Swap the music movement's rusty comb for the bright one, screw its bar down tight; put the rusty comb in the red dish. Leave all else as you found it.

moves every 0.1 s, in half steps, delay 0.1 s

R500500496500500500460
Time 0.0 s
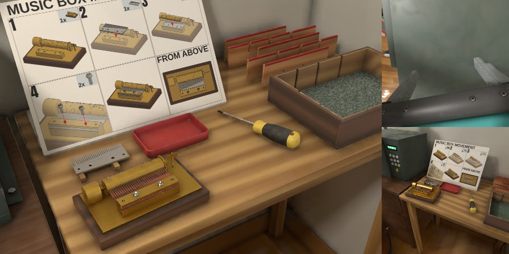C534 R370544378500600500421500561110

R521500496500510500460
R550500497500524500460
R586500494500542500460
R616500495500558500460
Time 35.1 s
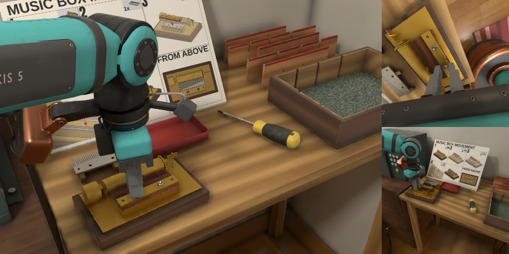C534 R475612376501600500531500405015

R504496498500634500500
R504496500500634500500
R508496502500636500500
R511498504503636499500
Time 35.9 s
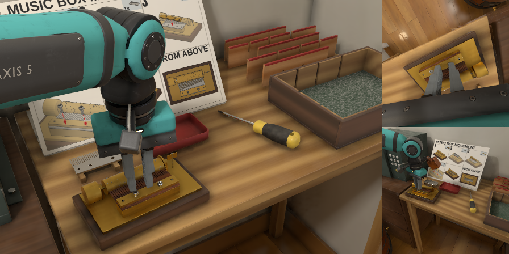C534 R477610377500600500403500476015

R515502506501634498500
R515502506500634500500
R515502506500636500500
R515500506501636498500
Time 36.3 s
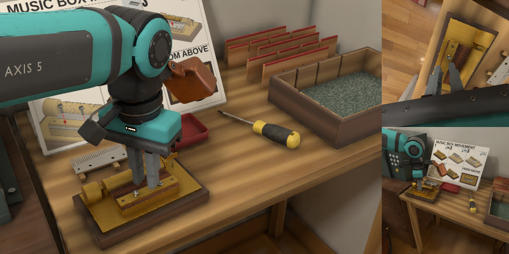C534 R479610378500600500413500550015

R515500506501636498500
R515500506501634498500
R515500506500634500500
R515502506500634500500
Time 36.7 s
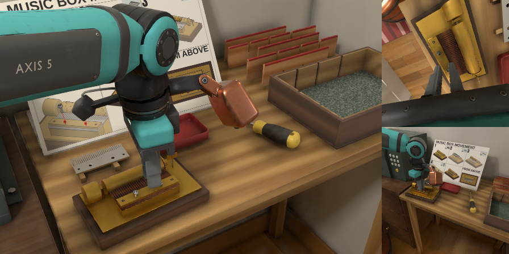C534 R481610380500600500464500593015

R513502505500634500500
R510504503500636500500
R508504502500636500500
R506504501500636500500
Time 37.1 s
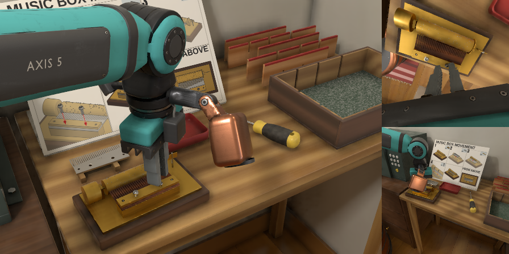C534 R483611381501600500547500588015

R504504500500634500500
R503504499500632500500
R501504498502626501500
R501504498502610501500
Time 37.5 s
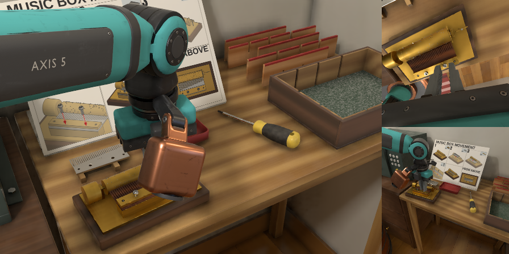C534 R484611382501600500595499531015

R501504498502588501500
R501504498500556500500
hold
hold
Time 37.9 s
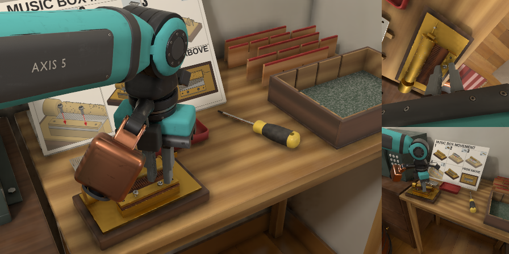C534 R484612382501600500597499476015

R500500496
hold
hold
hold
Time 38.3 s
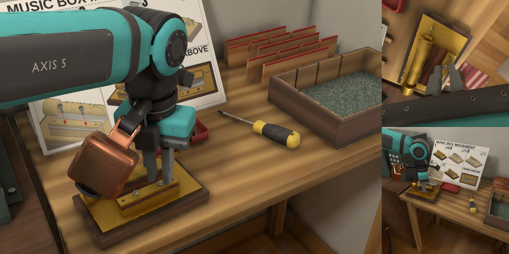C534 R484612382501600500596499472015

R501510498501500503500
R499518497
R499518497
R499512497499492502485
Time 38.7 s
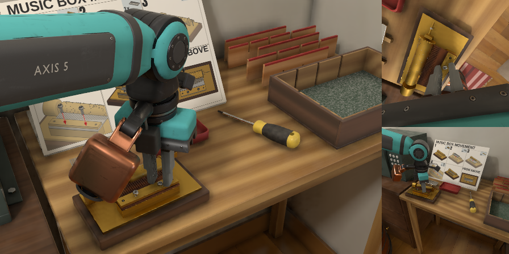C534 R484613382500600500596500472015

R501504498500454500500
R501502498502410501500
R501502498502374501500
R501502498502360501500
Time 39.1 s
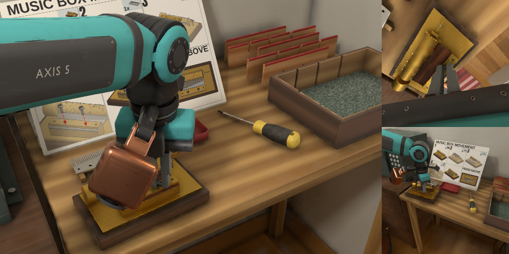C534 R484614382499600500600501501008

R501502498500356500500
R501502498501354498500
R501502498503354499500
R501502498503354499500
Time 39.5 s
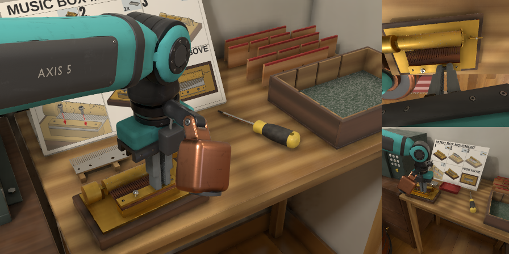C534 R484614382499600499567501574008

R501502498503354499500
R501502498503354499500
R501502498503356499500
R501502498502356501500
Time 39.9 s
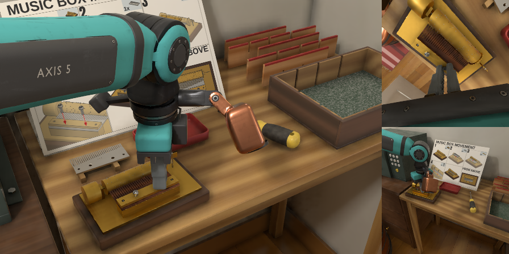C534 R484614382499600499501501600008

R501502498502356501500
R501502498502354501500
R501502498502354501500
R501502498502354501500
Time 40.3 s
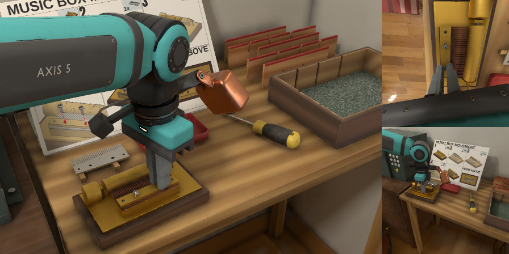C534 R484614382500600499420500561008

R501502498502354501500
R501502498503354502500
R501502498503354502500
R501502498502356501500
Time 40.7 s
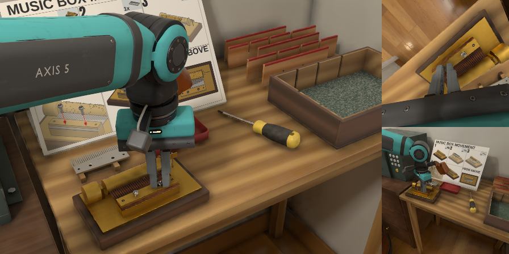C534 R484614382500600500402500482008

R502502497502356501500
R502502497500356500500
R502502497500354500500
R502502497500354500500
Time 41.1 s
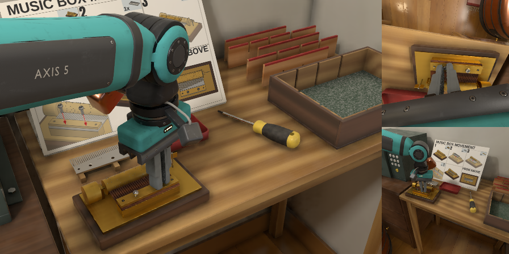C534 R484614382500600501446500416008

R501502498500354500500
R501502498500354500500
R501502498500354500500
R501502498500370500514
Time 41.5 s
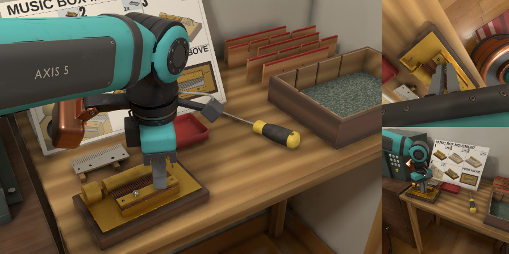C534 R484614382500600501527501404008

R501502498500448500507
R501502498498538499500
R502500497498608499500
R502500497498636499500
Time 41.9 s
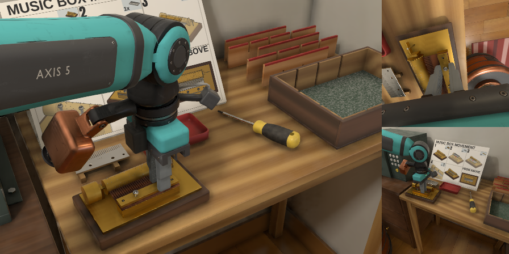C534 R484614382500600500549500413015

R502500497500644500500
R501502498500646500500
R501502498500648500500
R501502498500648500500
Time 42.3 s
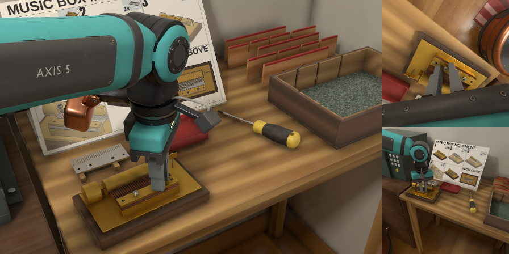C534 R484614382500600499470499405015

R502500497500646500500
R500500496500646500500
R500500496500646500500
R499500497501646498500
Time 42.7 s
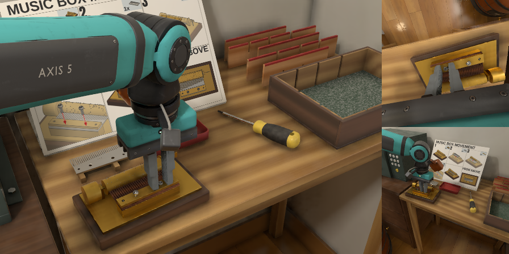C534 R484614382499600499409499459015

R501500498501646498500
R501500498501646498500
R501502498500646500500
R501502498500646500500
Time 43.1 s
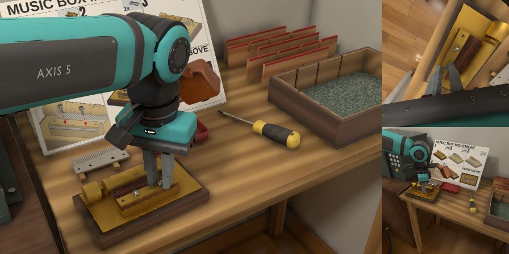C534 R484614382499600500408499540015

R499502497498646499500
R499500497498646499500
R499500497498646499500
R502500497500646500500
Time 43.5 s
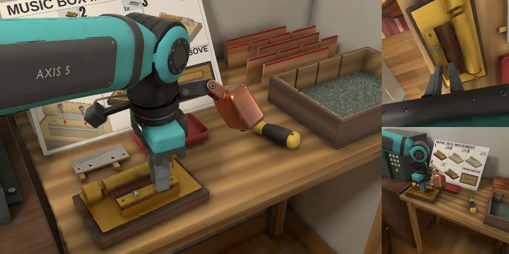C534 R484614382499600500468500595015

R502500497500646500500
R502500497499646502500
R501500498497646501500
R501502498497648501500
